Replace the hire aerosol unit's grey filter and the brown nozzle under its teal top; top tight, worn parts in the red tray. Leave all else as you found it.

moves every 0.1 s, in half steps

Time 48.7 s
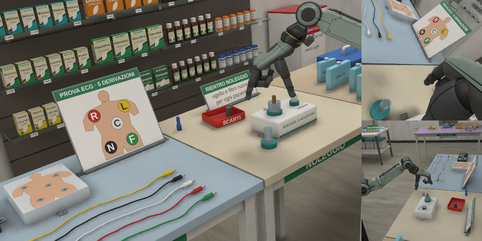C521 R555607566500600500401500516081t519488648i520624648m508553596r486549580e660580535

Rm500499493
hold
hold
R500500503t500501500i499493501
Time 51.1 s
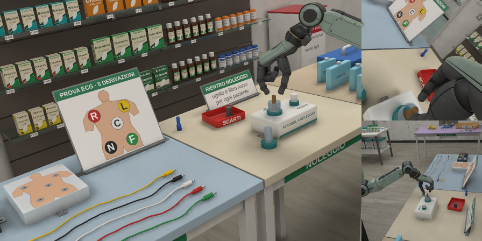C521 R562610583500600500406500535014t520532649i521578649m508552590r486549580e661580535

R502500504i500502501
hold
hold
hold
R500508500t500503500i500498500
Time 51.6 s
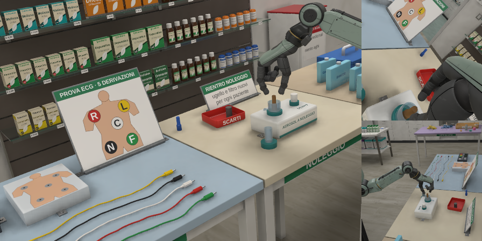C521 R562610584500600500406500535015t520532649i521580650m508552590r486549580e661580535

R500516500t500507500i500494500
R500520500
R500518500t500506500i501494500
R502518501t500505500i501494500
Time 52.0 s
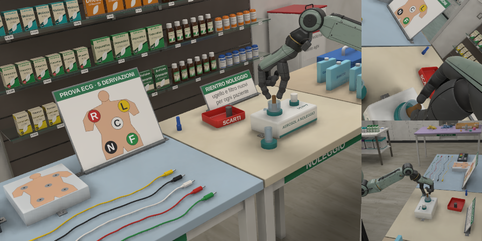C521 R562614584500600500406500535003t520540649i521573650m508552590r486549580e662580535

R502516501t500505500i501494500
R500508500t499505500i500494500
Rt500504498i500495498m500500499
Rt501511496i502488496m500500497r500500497
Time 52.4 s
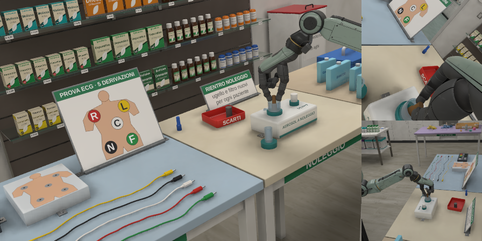C521 R562616584500600500406500535000t519542649i521570651m508552589r486549580e663580535

Rt502518493i503482492m500499496r500500496
Rt502519493i503481492m500500496
Rt502519494i503481493m500500496r500500497
Rm500500496r500500497
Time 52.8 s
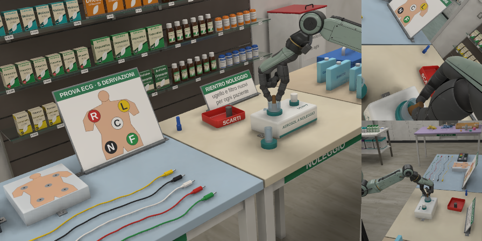C521 R562616584500600500406500535000t519543648i521569650m508552584r486549575e663580535

R500500500t502513496i503486496m500500496r500500497
R500500500t501508497i501491497m500500496r500501497
R500496500t501508498m500500496r500501497
R500490500t501510497i501490496m500500496r500501497
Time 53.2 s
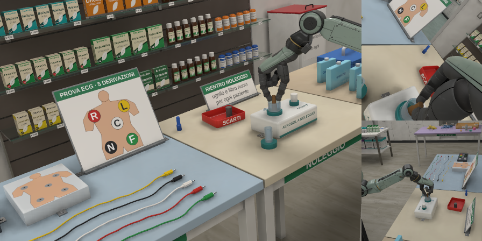C521 R562616584500600500406500535000t519543649i521570650m508552579r486550571e663580535

R500486500i502489496m500501497r500501497
R500480500t502513496i502487496
R500468500t502515495i502485495m500501499r500501498
R500458500t503517494i503484494r500501499
